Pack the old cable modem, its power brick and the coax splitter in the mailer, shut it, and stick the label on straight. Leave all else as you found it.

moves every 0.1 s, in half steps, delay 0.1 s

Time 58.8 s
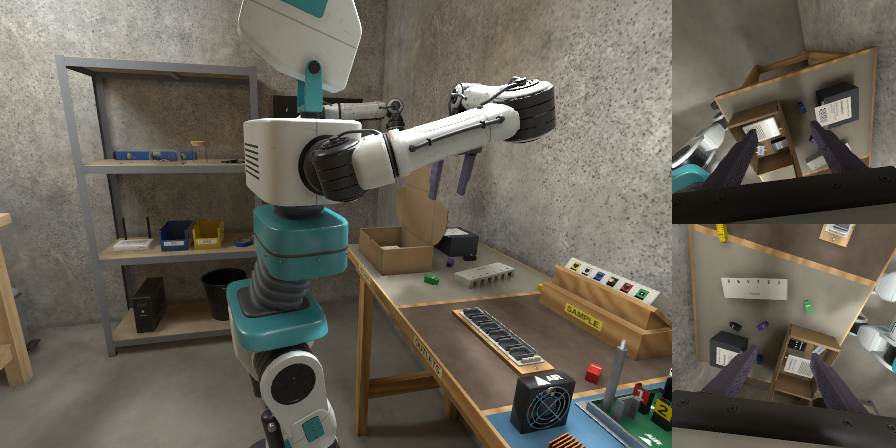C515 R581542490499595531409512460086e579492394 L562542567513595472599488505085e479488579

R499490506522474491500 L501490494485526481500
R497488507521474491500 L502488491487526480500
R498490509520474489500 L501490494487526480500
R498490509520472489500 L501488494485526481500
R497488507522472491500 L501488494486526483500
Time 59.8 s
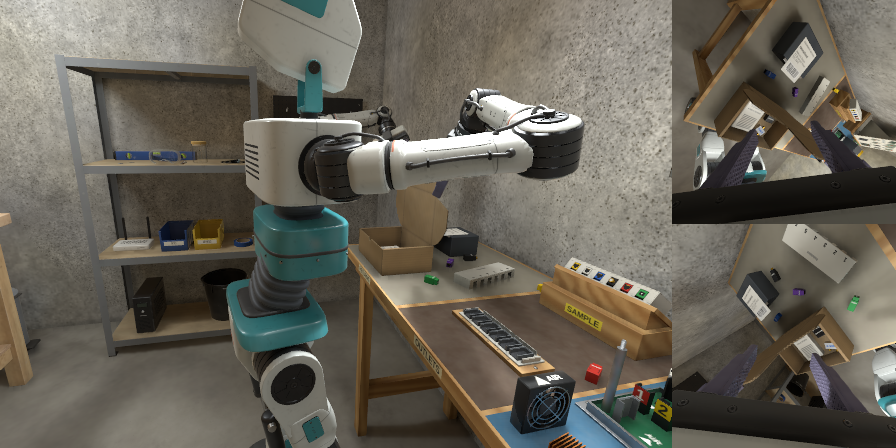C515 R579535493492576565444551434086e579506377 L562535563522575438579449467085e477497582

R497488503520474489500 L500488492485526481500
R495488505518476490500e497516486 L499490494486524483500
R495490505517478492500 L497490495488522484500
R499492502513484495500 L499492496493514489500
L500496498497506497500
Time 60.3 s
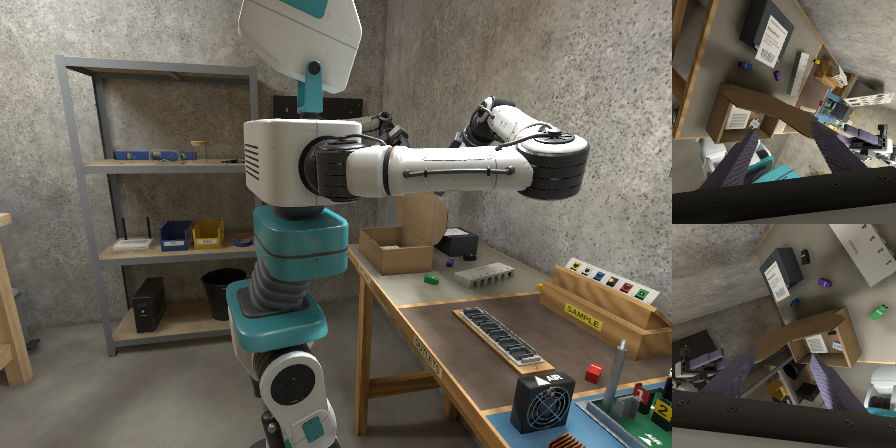C515 R578532495483564575465567435086e579512373 L562532562519564425561433458085e482501582

hold
L500502500
hold
hold
L500500500
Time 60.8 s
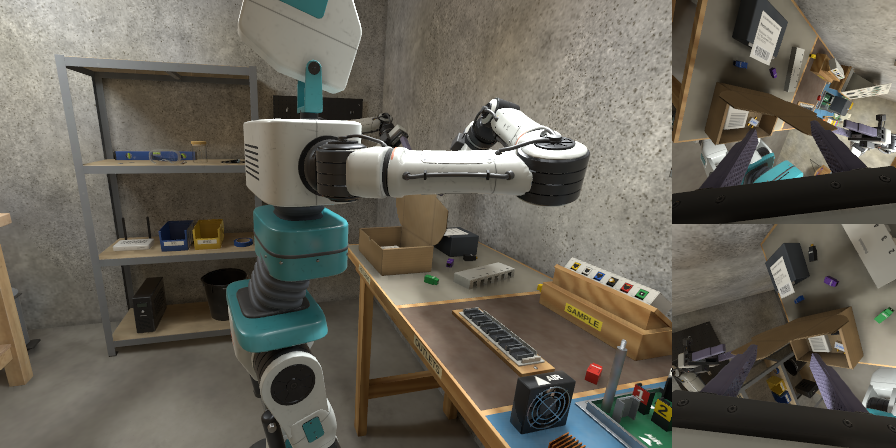C515 R578532495482563576466568435086e579512373 L562532561518563424560432458085e482501581

R498500500
hold
hold
hold
R494518520 L506516480e490498502
R489534540 L509534461
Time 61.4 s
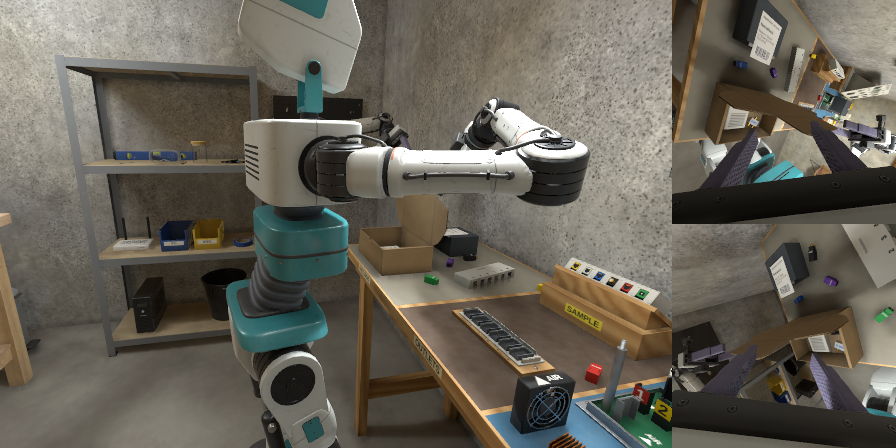C515 R578533496482563576466568435086e579512374 L563533559518563425560432457085e482501582

R489542548 L512542454
R491538547500498498500 L512538456501502498500
R492526535498492490500 L509524467506508490500
R492512520497488480500 L501512479511514485500
R494504510496484476500 L499504488516518482500
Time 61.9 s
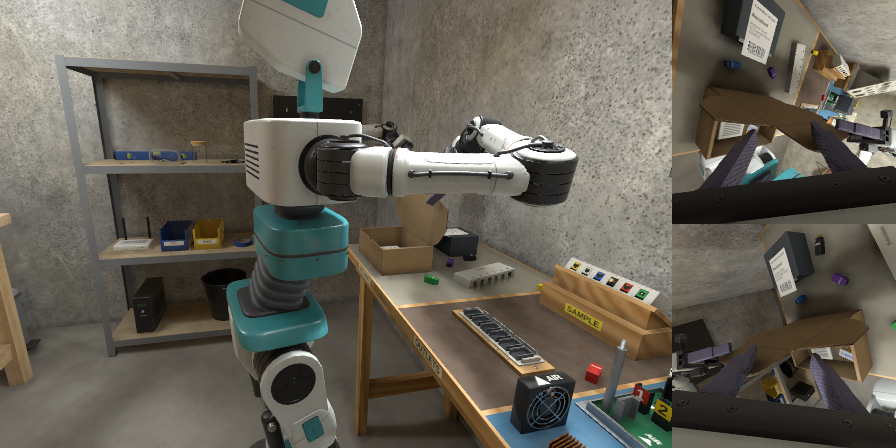C515 R575542507482565574475569432086e582514384 L565542549518565426553431451085e480503583

R495500505496480472500 L498500492518520479500
R493500504495480470500 L494500491517520477500
R486502501496482472500 L486500493517518475500
R482502500495482470500 L484502492517518475500
R482502500493482471500 L483502490519518477500
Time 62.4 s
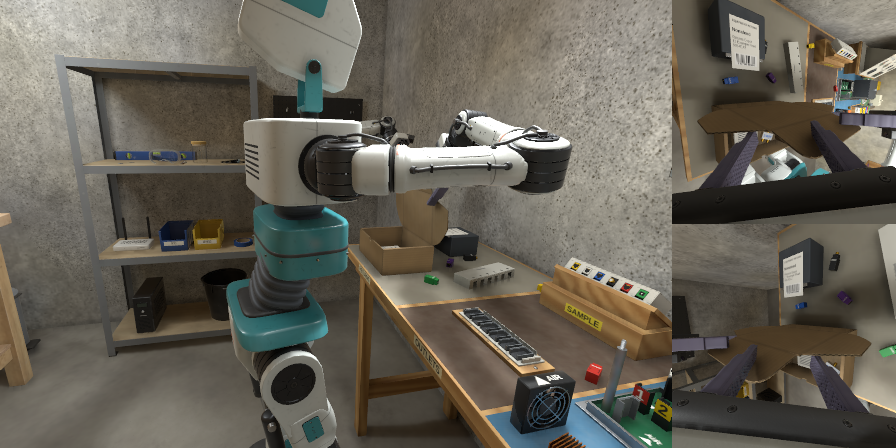C515 R572542507488573567507568427086e582509389 L562542547520573435527432432085e474503584

R480504501491484471500 L483504490522518478500e470492505
R480506503489484470500 L483506490524518480500e470488503
R482508502483486471500 L483510490527516483500
R482510502480488474500 L486512491529512485500
R484512502478488474500 L488512493532510486500
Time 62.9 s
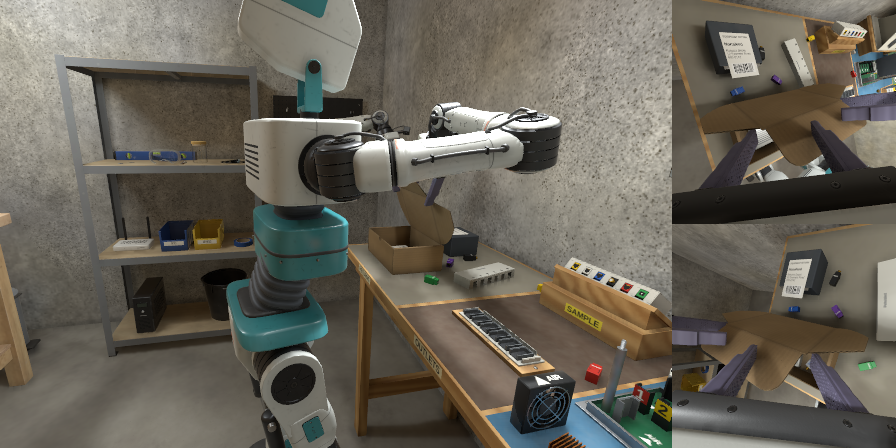C515 R567544508500583555533552421086e582501398 L558544545526583451506448415086e467501585

R486512503478490474500 L490512492532510488500
R490514502476492477500 L490514494533510490500
R490516500474492477500 L491516496533508492500
R494516501477494479500 L495516495529506493500
R497510503482496486500 L497512497522504497500
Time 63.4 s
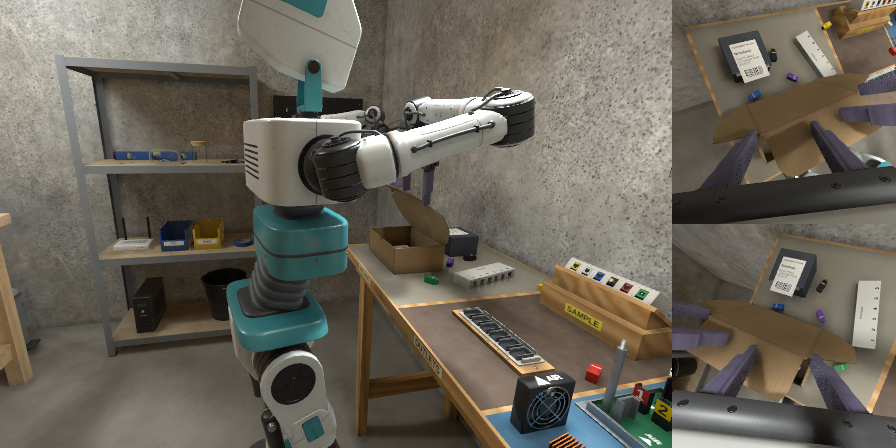C515 R563548508516592536547525416086e578491413 L555548543531592475496476403085e465498585

R502494501494504499500 L502496500505496503500
R508480500505512513500 L509480502490488511500
R515470501511516522500 L515472505481484515500
R517468502512520524500 L517468504477482516500
R523472501510522524500 L519470510479478517500e526480490
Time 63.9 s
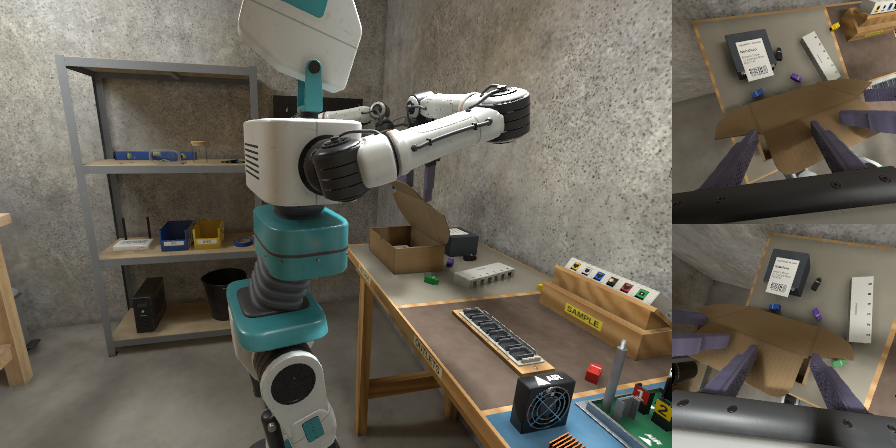C515 R566542508509592537534532412086e578492412 L558542544525592471509468406085e470495583

R528478497507524521500 L523478517485474516500e528482489
R540490488501530514500 L532490530494470512500e531490491
R549502480494532510500 L534502539503468512500e528488489
R554508477492532508500 L535508545505468511500
R554508477491532506500 L537508545504468509500
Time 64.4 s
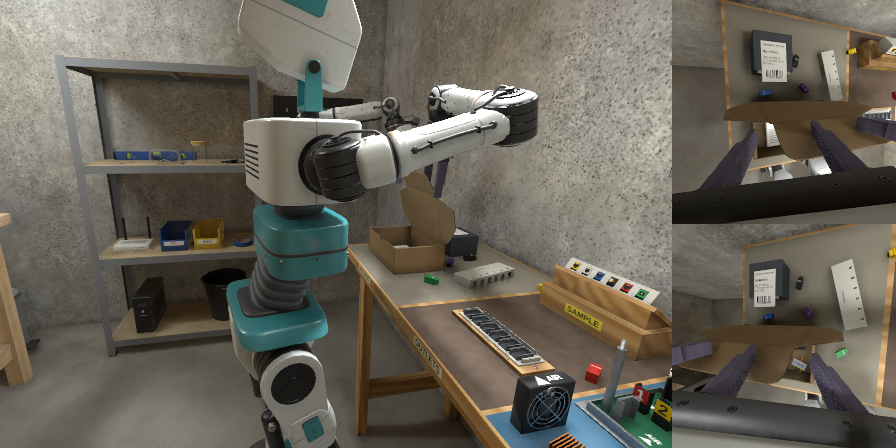C515 R578540505506594535504535406086e579492408 L566540552521594472539466415085e479491580

R552508477489534507500 L537508545504466509500
R550506478490534509500 L535508545507466511500
R550506478492532508500 L535508545507468511500
R552508477491532506500 L536506541505468511500
R545508481491528504500e496492509 L531506538504472509500
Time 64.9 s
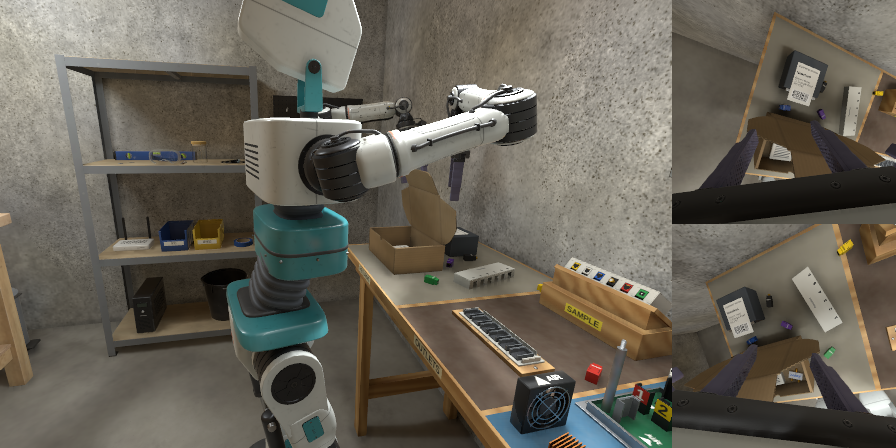C515 R592542498508597524471525408086e579492409 L576542564518597482567475430085e490489575

R536504485493522504500e496492509 L526506531506478507500
R519502492497512503500e497494507 L512502518503486503500
R505500497e500500498
hold
L500500500
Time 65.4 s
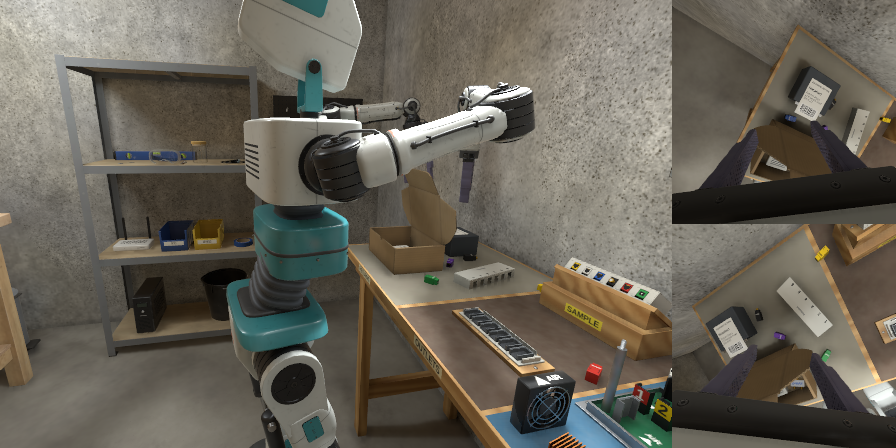C515 R597543496508598520461521410086e578491410 L580543569516598486576479438085e495489572

R500504500500502500500 L500502502
R503514497502510500500 L501512504500492498500
R509524494503520497500 L502524508500482498500
R510532491503526497500 L501532512497476497500
R510536491503528497500 L501534512497474497500
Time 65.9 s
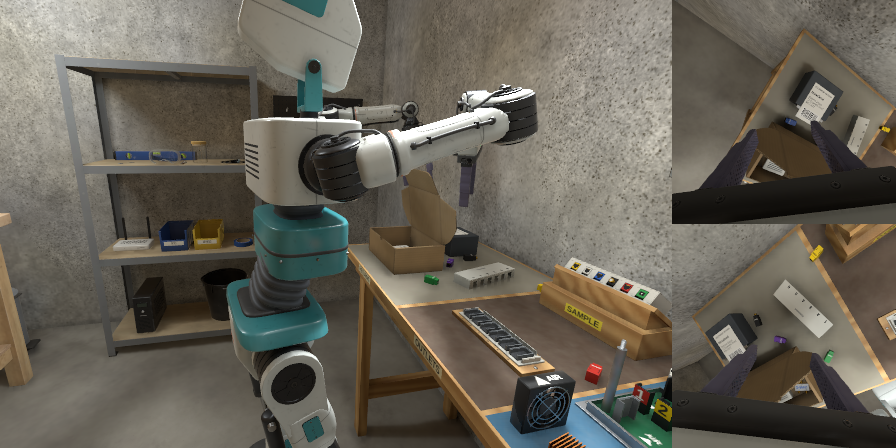C515 R598548495512597520450523417086e579492408 L580548570519597488582477447085e492491574

R506530490503526497500 L496530511497476497500e478502511
R498520490503520497500 L494524508499478494500e472498513
R488510491505514497500 L487512505499482494500e467504516
R479504490505512497500 L480504503497488495500
R479502489505510497500 L479502499497490495500
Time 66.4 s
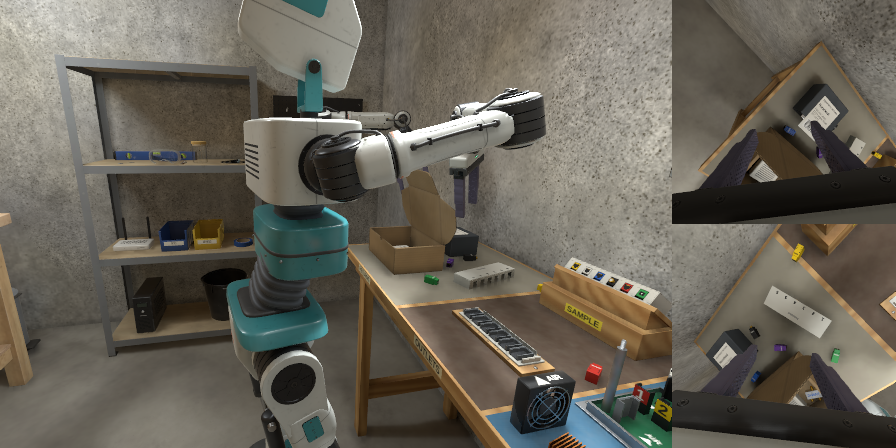C515 R597553492519596521436529428086e580493403 L577553572526596490589472464085e484492578

R479502489503508497500 L481502498499490494500
R486502493501506498500 L487500499499494496500
R496500499
hold
hold
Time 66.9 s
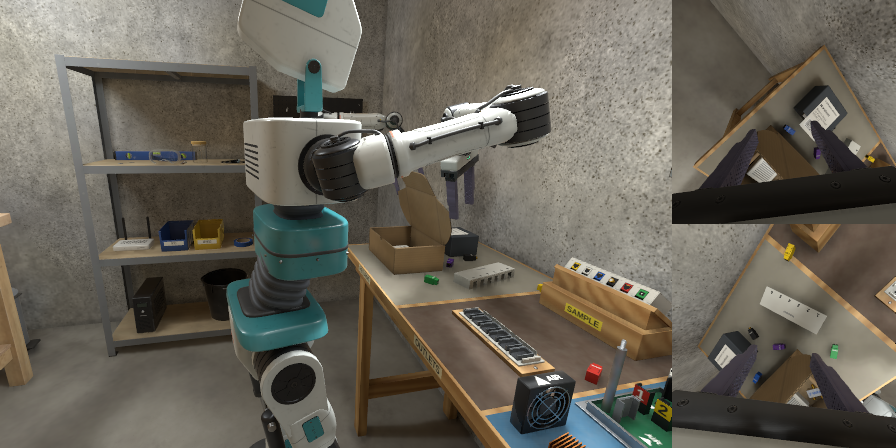C515 R594553491522595522434531432086e580493401 L574553572530595490590469469085e479492580

R495500495500512500500 L494502501500488500500
R490502492500524500500 L486502501500476500500
R482504492499530502500 L479504499500468502500
R474504494499534504500 L476504493499466504500
R464504506497532505500 L475504479499468506500
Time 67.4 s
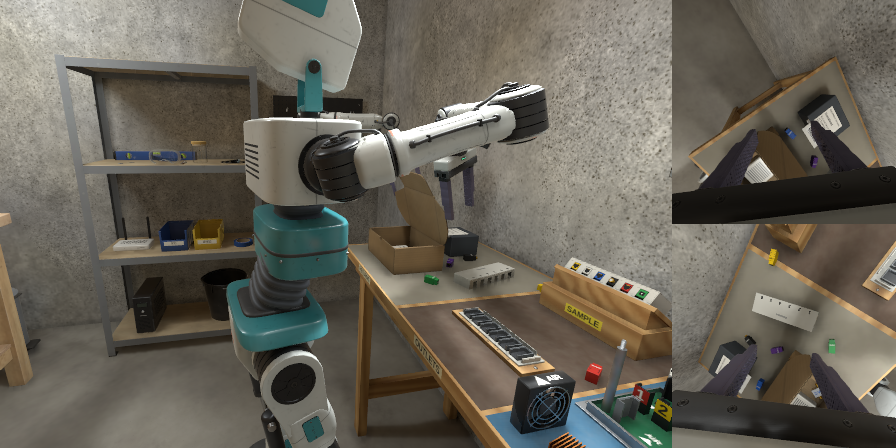C515 R590554489525596516420529447086e579491403 L570554573529596497595471489085e475491581

R459504520497526507500 L475502465500474508500
R462502530498516509500 L479502456498484509500e506478490
R469502534498506509500 L489502451498494509500e512480489
R472502539499494504500 L494502450499506504500
R477502540500482502500 L499502451498516500500
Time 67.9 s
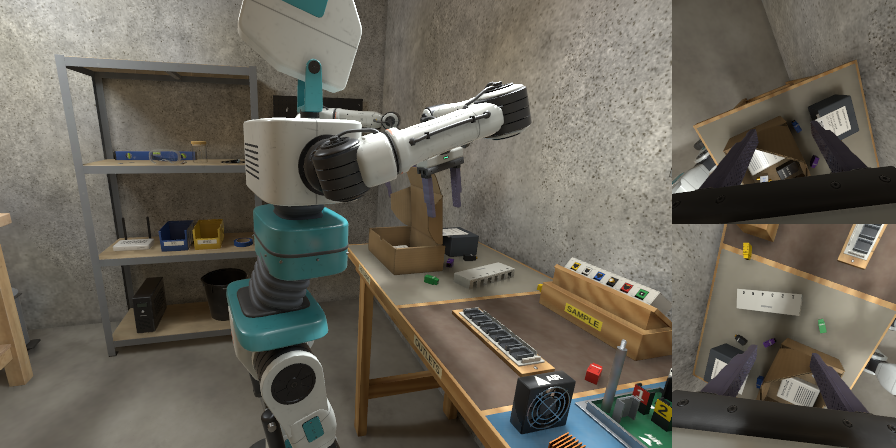C515 R581555496520597510414523455086e577490415 L565555561523597501597477499085e477487579

R481504540502472500500 L500502457498526499500
R482504537503468495500e497502513 L501504459497534497500
R483504531507466494500e499500504 L500504463496536493500
R482506527507464494500 L497506468496534491500
R482510519508466492500 L492510475495534489500
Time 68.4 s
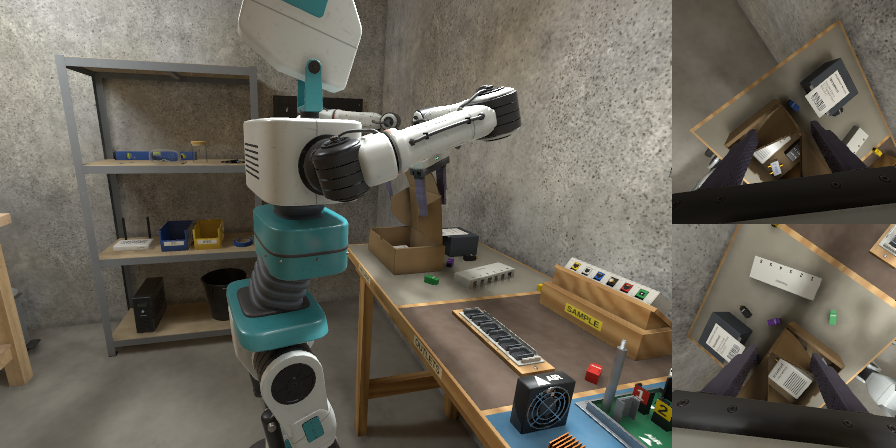C515 R576556506519596519432527432086e576491419 L565556551526596491591472471085e476490580

R480512511510466491500 L487512480495534489500
R479512505513466493500 L484512483493534487500
R477514505513466493500 L484514483491534488500
R474518504515468492497 L480518486491532486500
R471524501517470492500 L477524489488530484500
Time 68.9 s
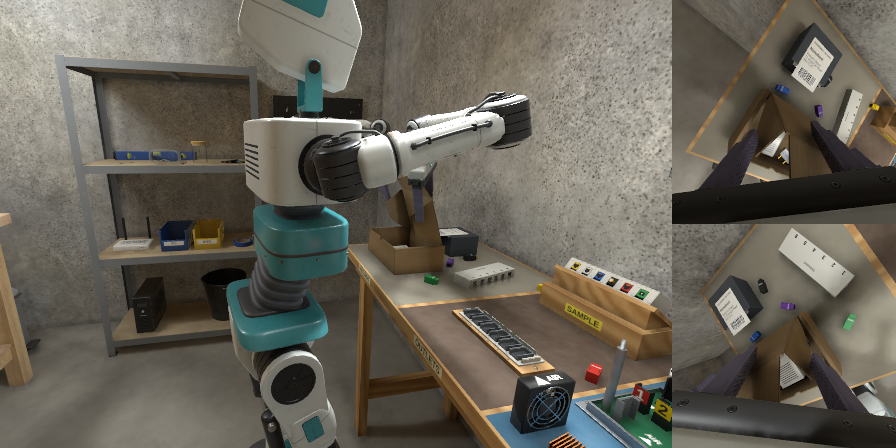C515 R570560508519591537459541418086e579495411 L560560546533591476573459445085e466498585

R470530497517470494500 L473528490486530485500
R472532494514472497509 L471530492489526490500
R464534486499488506500 L462532497497512505497
R456536478485504514500 L452534499507496519500e492494500
R458532479475514518500 L453532501512486526500
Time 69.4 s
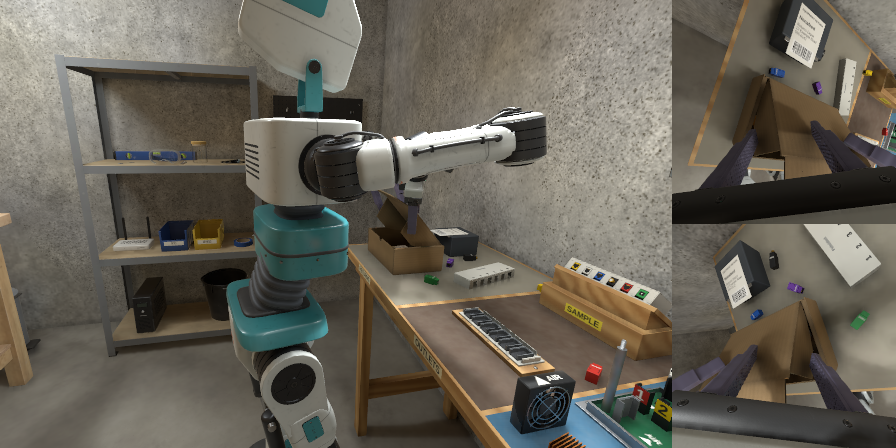C515 R560568505511589544472545416085e581501406 L551568545529589466564455437083e458504586

R465526483474518520500 L461526499513482530500
R473522488474520520500 L469522499514480532500
R475518489476518520500 L473520498513482530500
R477516489477516518500 L475516500512484526500
R484508492483514514500 L482510500509486521503
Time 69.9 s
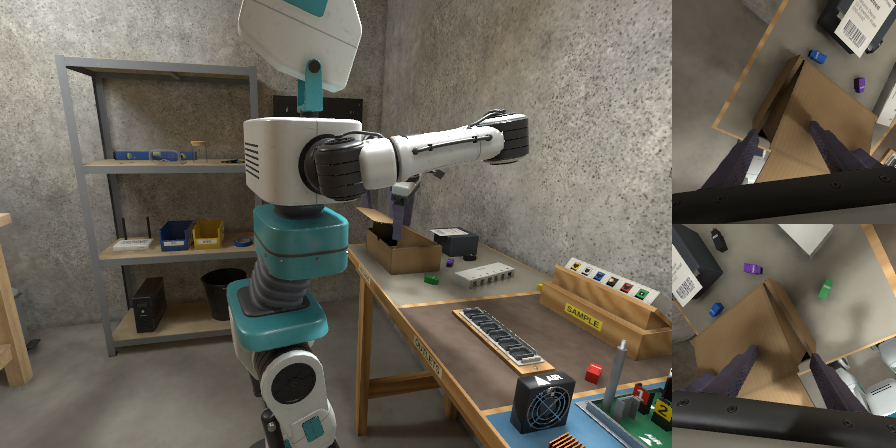C515 R552574501499598521451518415085e580502417 L542574544509598481583482447083e466499585

R506480501490508509500 L505482503505494511500
R532450507 L529452508
R549430507 L544434514500500502500e533466484
R555424506502502500500 L552432519500502500500
R551416498504510499500e494460483 L556446522499510496500
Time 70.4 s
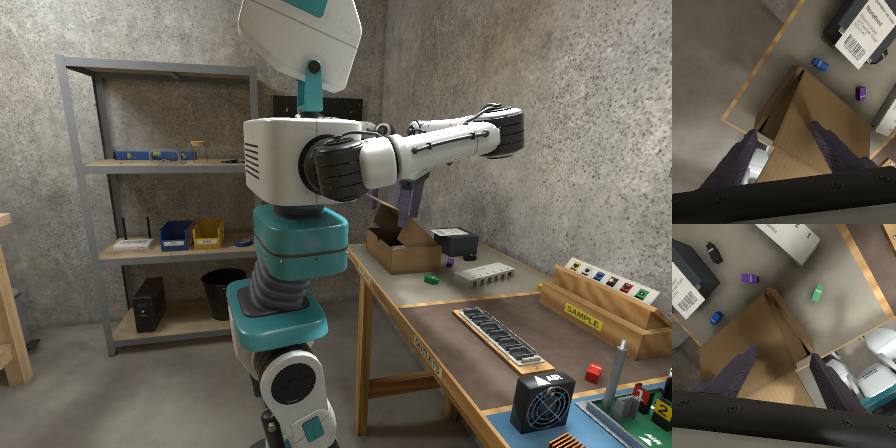C515 R561561502496598517447513416085e579497417 L550562547504598483585488448086e475492581

R542412494506518501500e494456475 L561468523496518493500
R522414505510528500500 L558494521496526491500
R501422520510534500500 L556512518495532489500
R484442539510534500500 L553522514493534487500
R475462551512534499500 L553526508493534487500
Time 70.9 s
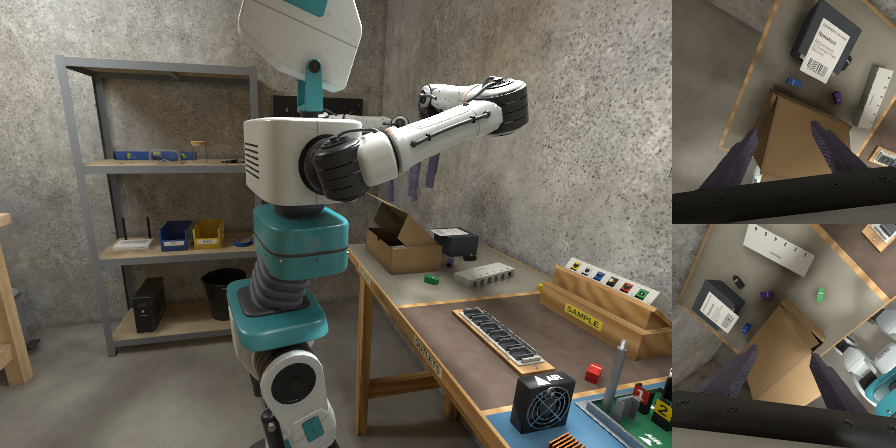C515 R565539506502597526427519434085e575486415 L565560552507597476567478429086e486495578

R475476553513536501500 L553530498495532487500
R478484548513536501500 L552534486495532487500
R480490546514536499500 L552538476495532487500
R482492545512534499500 L550542468495534487500
R484494539511530502500 L550548459495534487500
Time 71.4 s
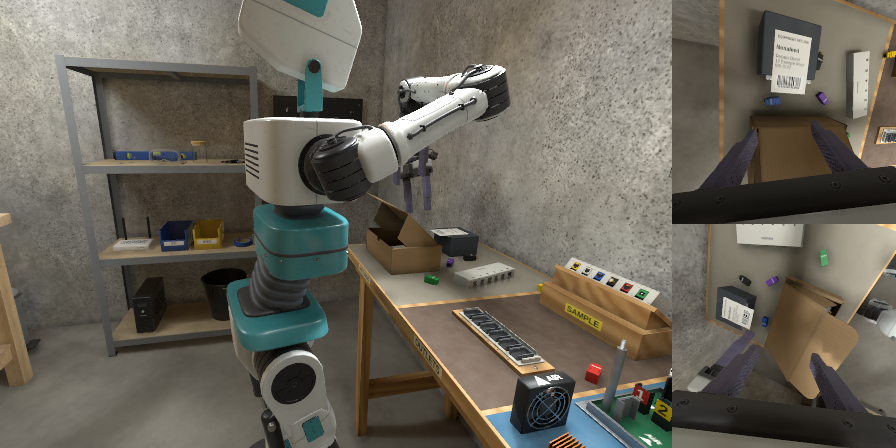C515 R558534519512593535410525465085e570480424 L580570548509594468538467414086e499503574

R489494531511524502500 L547556454495530489500
R494496518506514501500 L530556454496520493500e532524478
L513550460499510496500e518518488
R500500500 L503530477
L500510492500500498500
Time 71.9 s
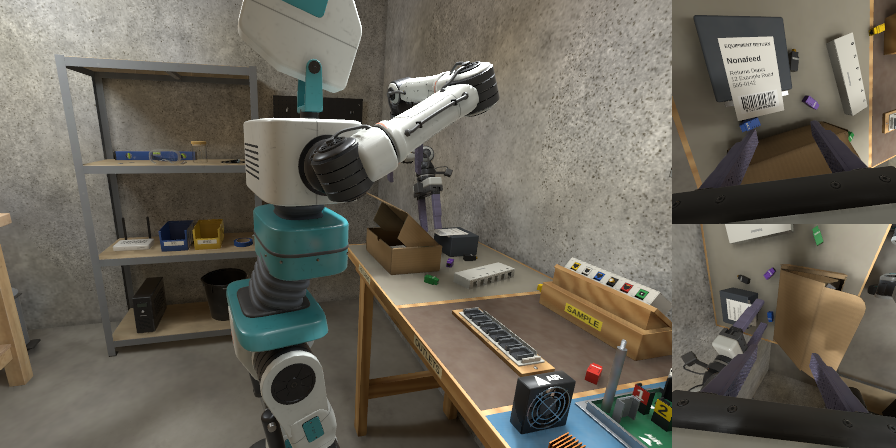C515 R557533524516591537406526478085e568479427 L587583537508593464521463410086e507510569

hold
hold
R476522493498500509529 L489512498500500500492
R450544487496500517500 L478524495500498500500
R437556486493500524500 L476528495
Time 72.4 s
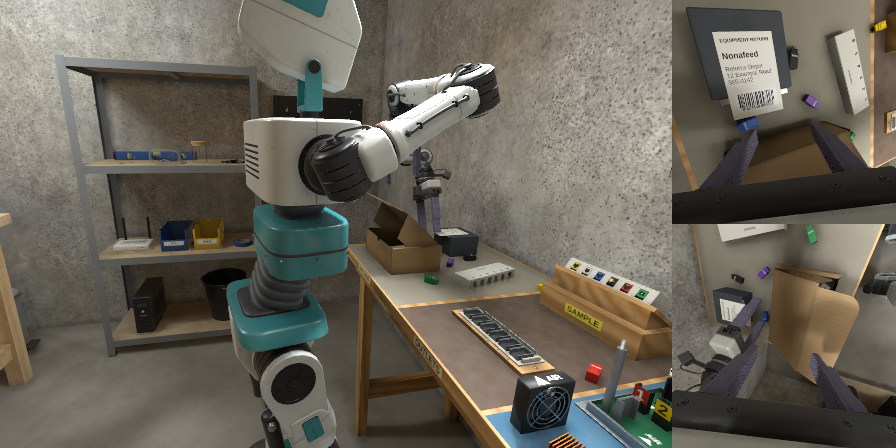C515 R552538522510593536405519477085e569481427 L584586536509593464522463410082e505511571

R437560484494498526500 L479526497
R456564488495498524500e515536503 L485526497
R480562494494500520500 L489522498
R496548499495500514500 L495514497
R504534501498500509500
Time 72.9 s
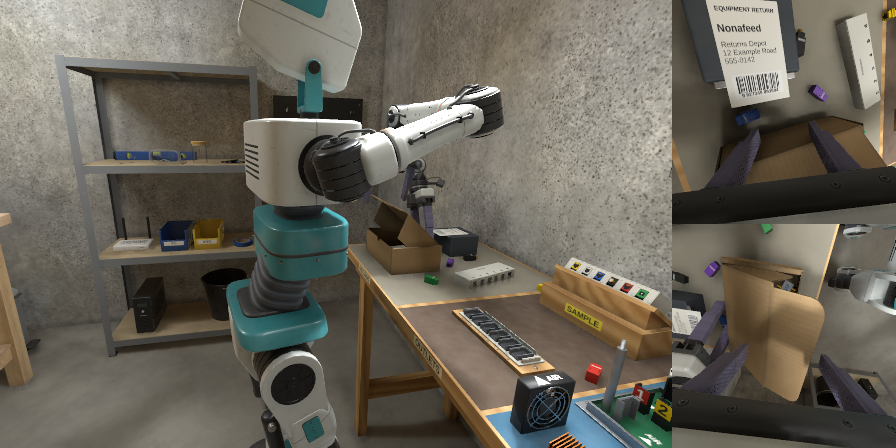C515 R542554520491595531403499476114e573491428 L581592535509593464522462410078e502513573

R511524504500500502500 L500500500
R517520504503500493500
R513522503503500487500
R509524502505500485500
R511524504504500483500
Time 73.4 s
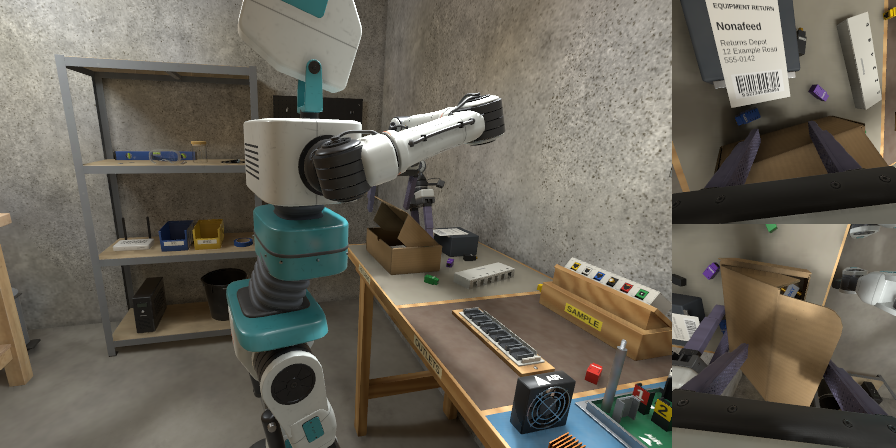C515 R545561521497594533403506476114e573492428 L581592535509593464522462410078e502513573

R515524505504500483500
R519522504504500483500
R522518505504500483500
R524516507505500485500
R524514507503500487500
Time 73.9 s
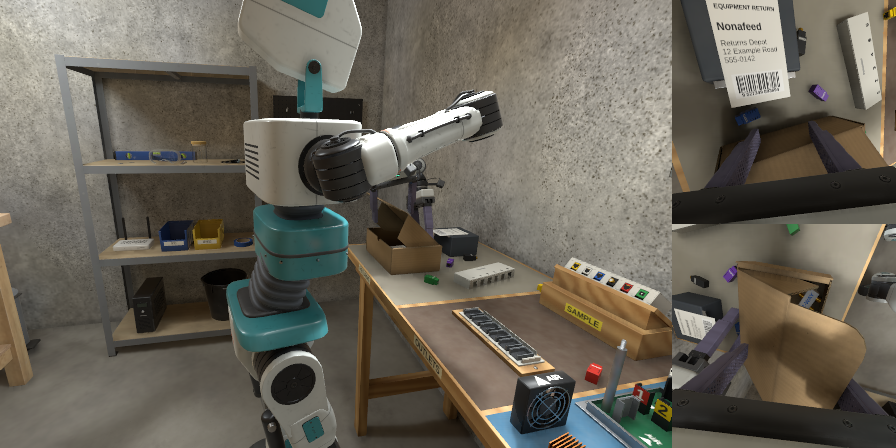C515 R550567522513592537405522476114e572491430 L581592535509593464522462410078e502513573

R526514506503500487500
R517510504502500491500
R485496495500500500500
R454482488499500504500
R445468486499500506500
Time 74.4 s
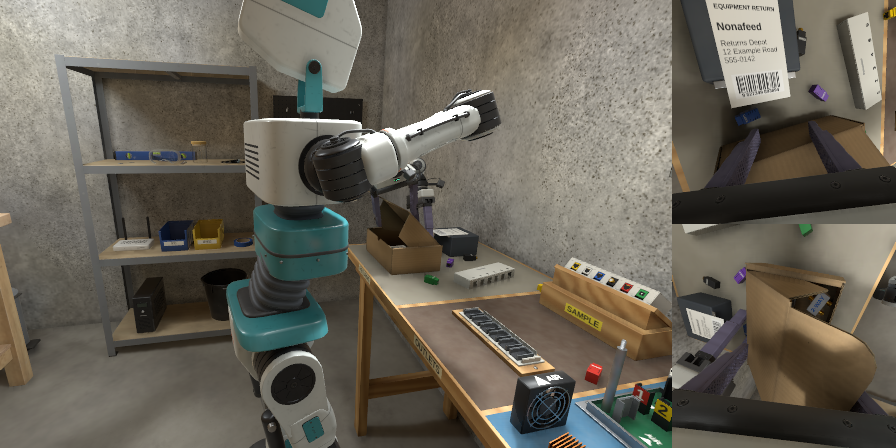C515 R549567522517591538407527477114e571489431 L581592535509593464522462410078e502513573

R452458489499500506500
R469450491
R483446496498500500500
R504450501500500498500
R517458504
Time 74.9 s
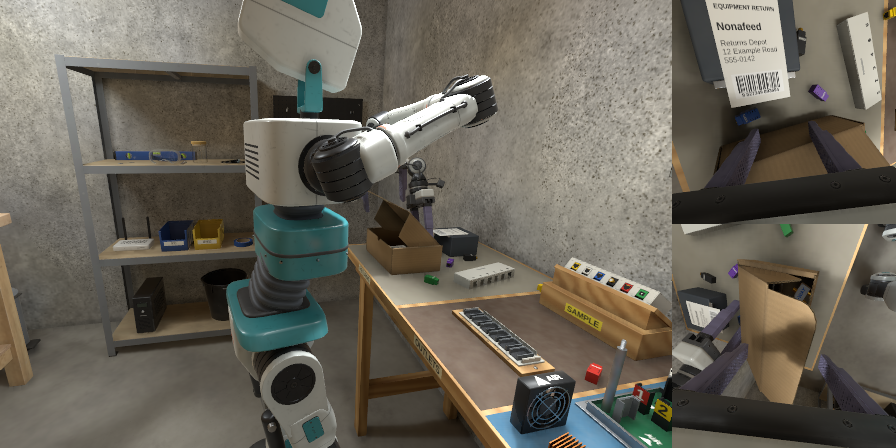C515 R542554520515591538406525477114e569483430 L581592535509593464522462410078e502513573

R517476504500500498500e497486495
hold
hold
hold
R501504487497500515500
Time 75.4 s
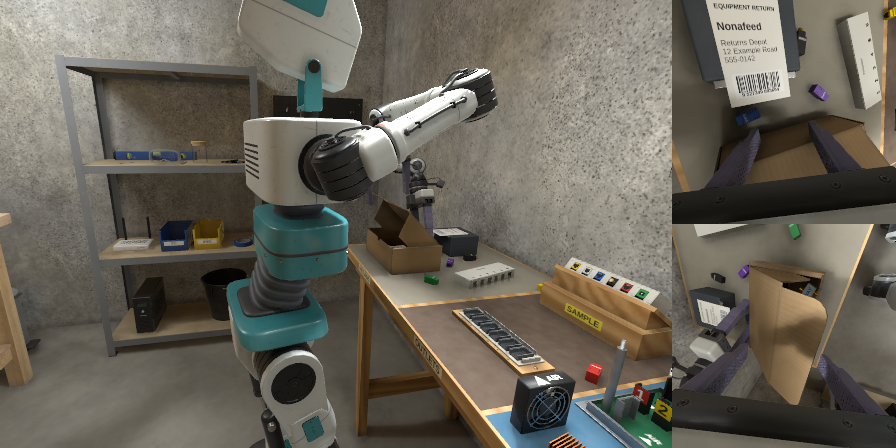C515 R545551521516591537406526477114e568481429 L581592535509593464522462410078e502513573

R503508479495500532500
R504510483495500538500
R500510492494500536500
R498510499494498536500
R498510499492500537500
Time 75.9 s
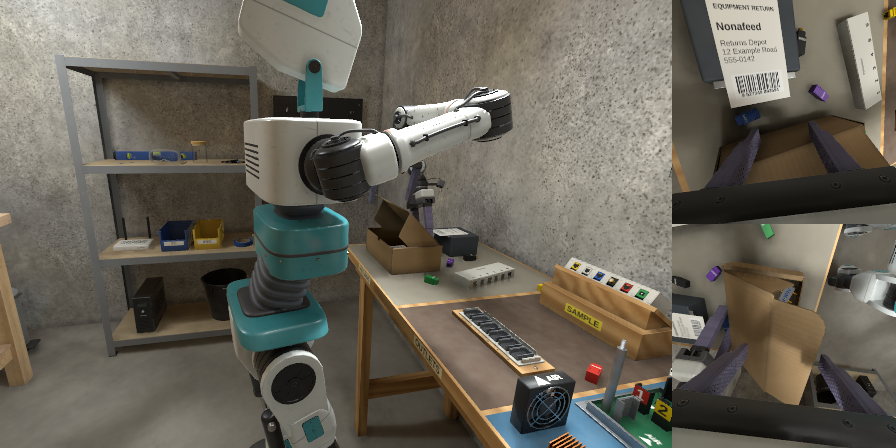C515 R545553517485593532403493476114e576494423 L580592535509593464522462410078e502513573

R500510498494500536500
R500510498494500534500
R500508500494502534500
R502508500495502530500
R510512500496500519500
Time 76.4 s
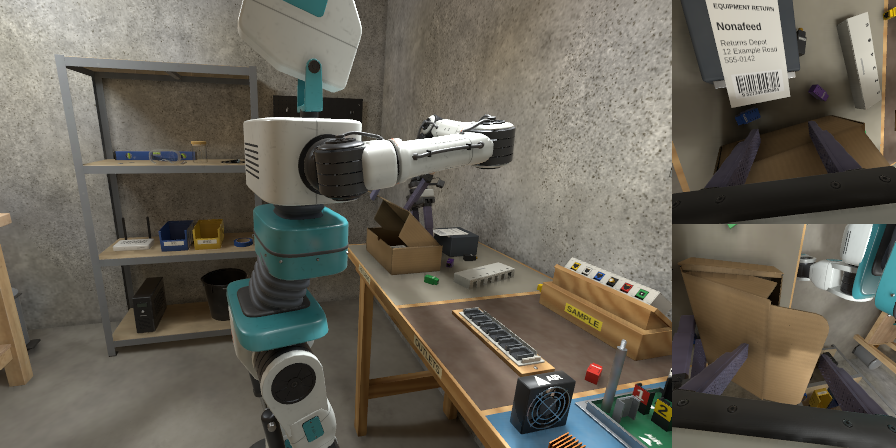C515 R545555517455585528411460478114e578506424 L581592535509593464522462410078e502513573

R515516503
R515512505499500496500
R518510506502502489500
R520514506504502483500
R520520506505502478500
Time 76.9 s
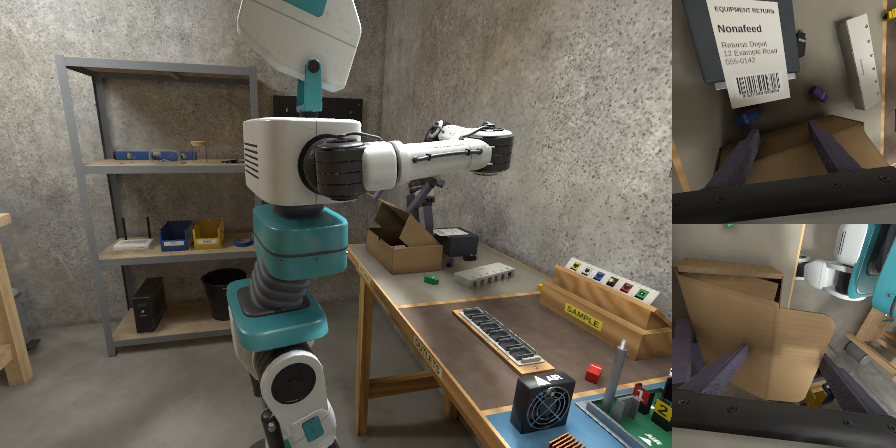C515 R547557517456586528411462476116e578507424 L581592536510593464522463410078e502513573

R517530504506504472500
R517536504507504468500
R522542505507504470500
R524544507506504474500
R528546506505504476500
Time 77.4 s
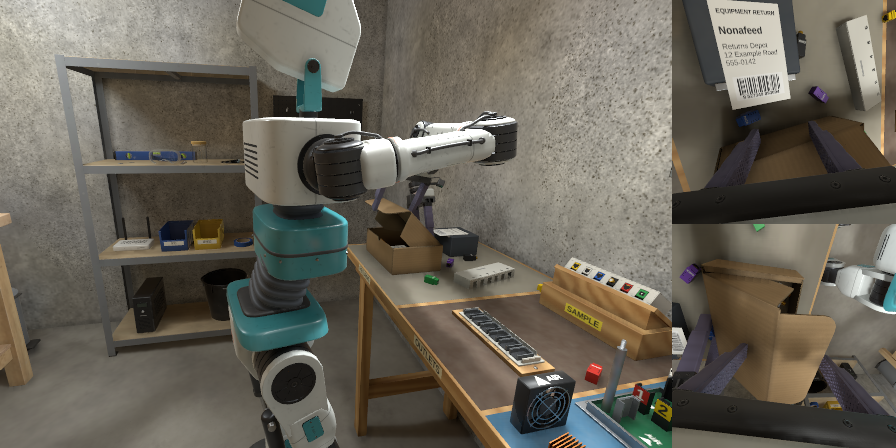C515 R549562518480592535404489474116e578502421 L581592536510593464522463410078e502513573

R529546508503504479500
R524546507501502485500
R520540506502502489500
R520538506500502492500e499504504
R520536506499500496500e499508506
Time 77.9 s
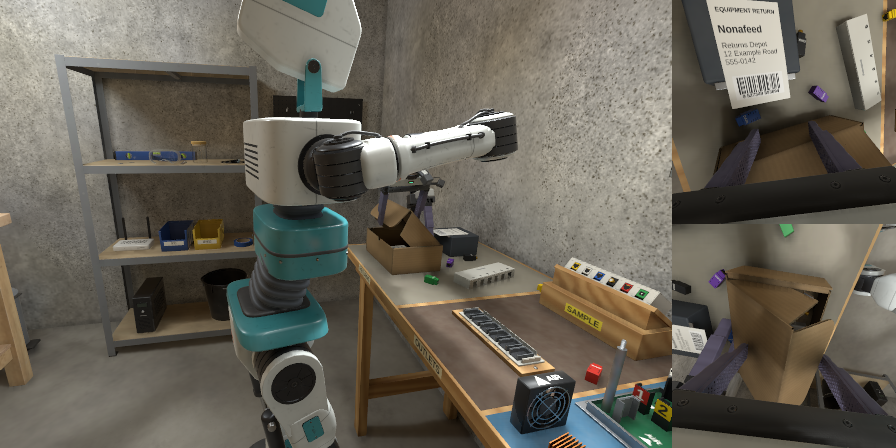C515 R554571519497592538403507476114e578500422 L581592536510593464522462410078e502513573

R513524503500500500500
hold
hold
hold
R485490497500500500500
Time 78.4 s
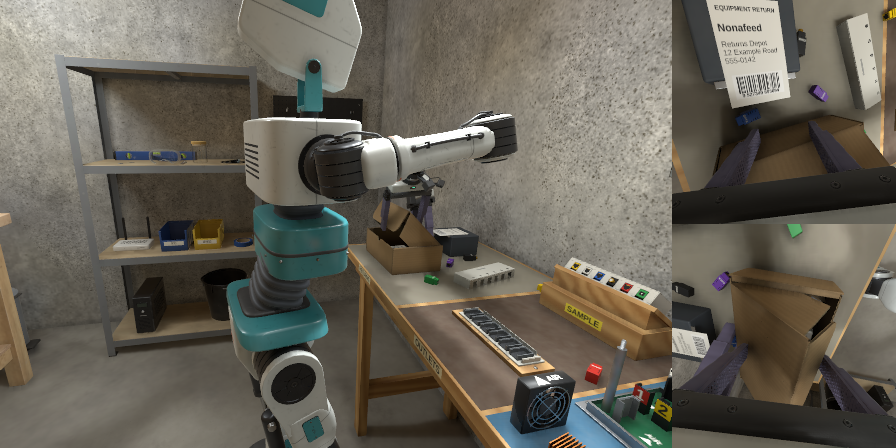C515 R556574520497592538403507476114e578501422 L581592536509593464522462410078e502513573

R470476495499498496500
R457466492500498492500
R455460490499500488500
R457456492499500486500
R464452494499500486500
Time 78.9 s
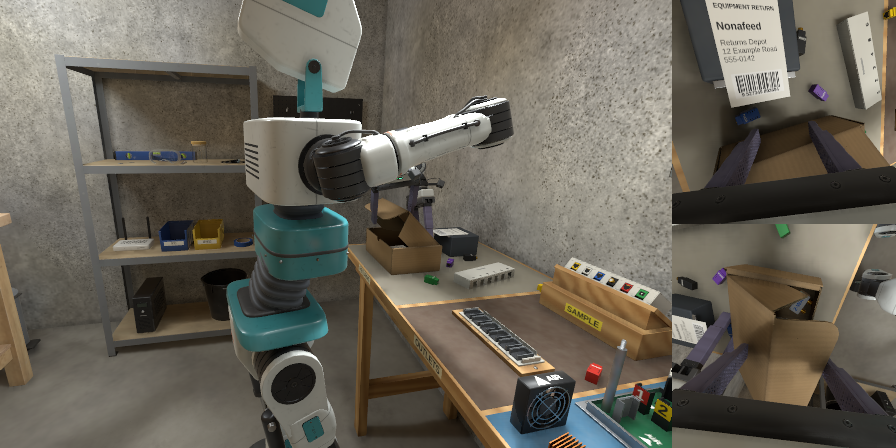C515 R546564518506592538405516475114e575492425 L580592535509593464522462410078e502513573

R481464496
R496486499500500498500
R502500500
hold
hold
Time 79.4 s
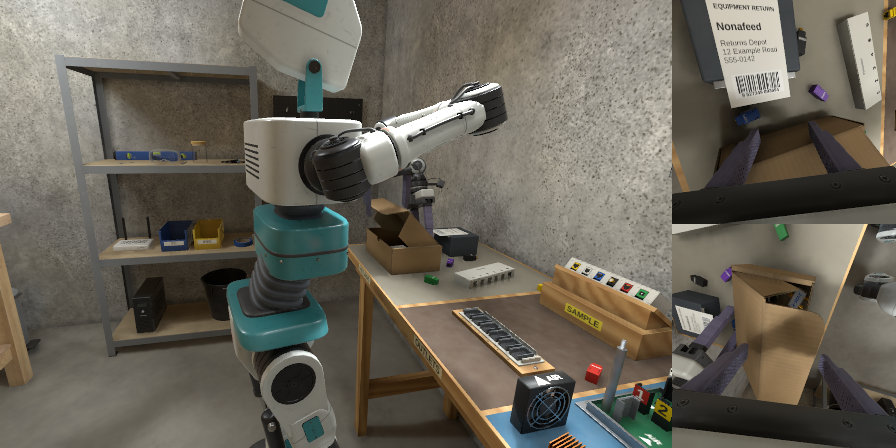C515 R543560517509592538405520475114e573488426 L581592535509593464522462410078e502513573

R498472500501500494500
R499444502500500490500
R510440516500500492500
R523450527501500494500
R519472520
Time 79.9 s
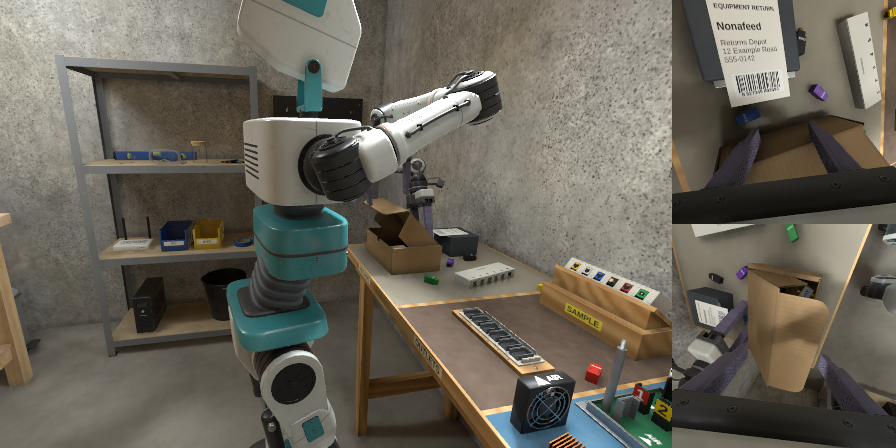C515 R546548520515591538407526475114e569482428 L581592535509593464522462410078e502513573

hold
hold
hold
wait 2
R500500502
R502500501
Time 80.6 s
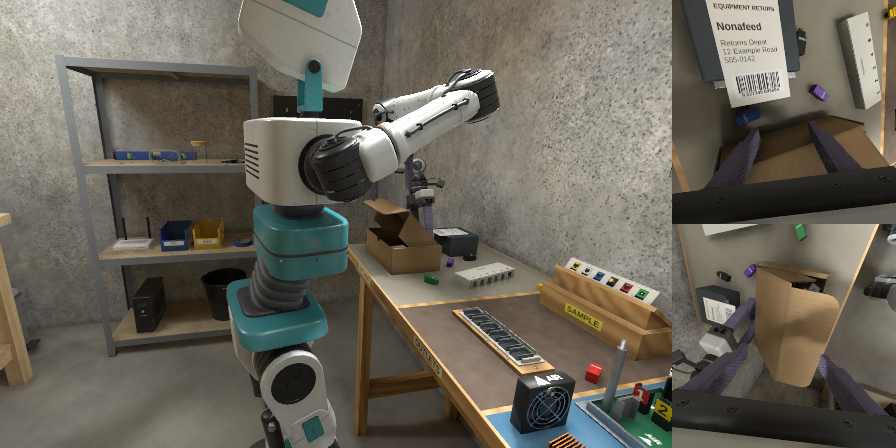C515 R547547521516591538407526475114e569482428 L581592535509593464522462410078e502513573

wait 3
R500500500500500500460
R500500500500500500460
R500500500500500500460
hold
R500500500500500500479
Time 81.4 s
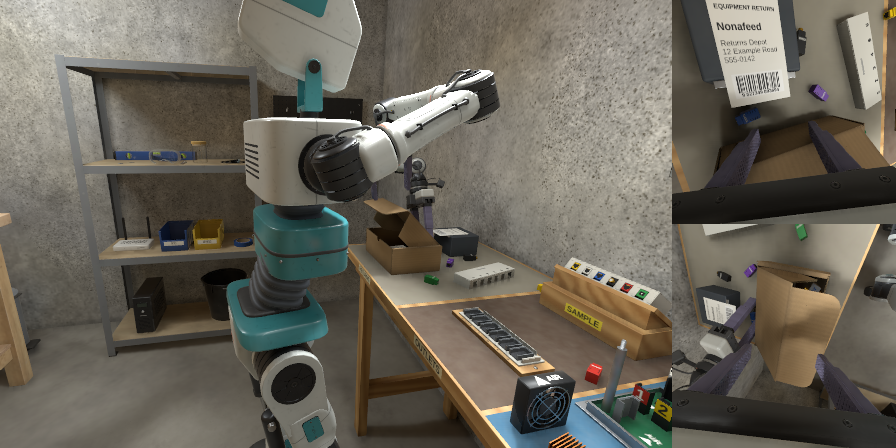C515 R547547521516591538407526475082e569482428 L581592535509593464522462410078e502513573

hold
R496510499
R487528497500502500500
R480538494
R480538494
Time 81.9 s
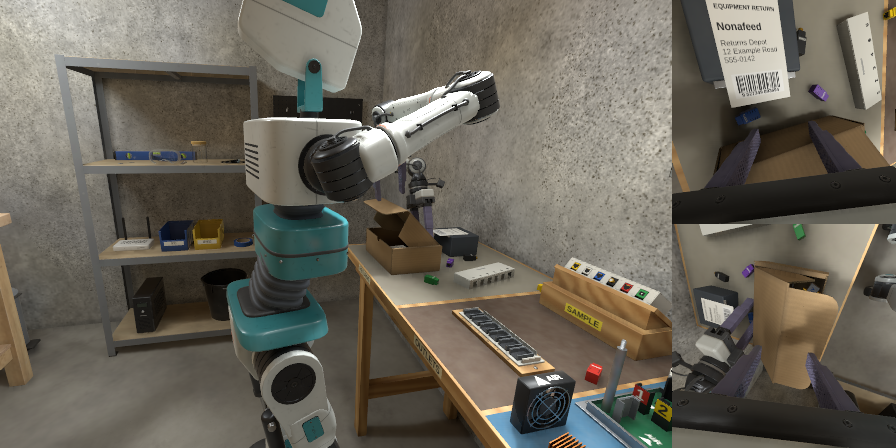C515 R545551521516591538406526476072e569483429 L581592535509593464522462410078e502513573

R485538495
R487538497
R489540496
R489540496
R496540499
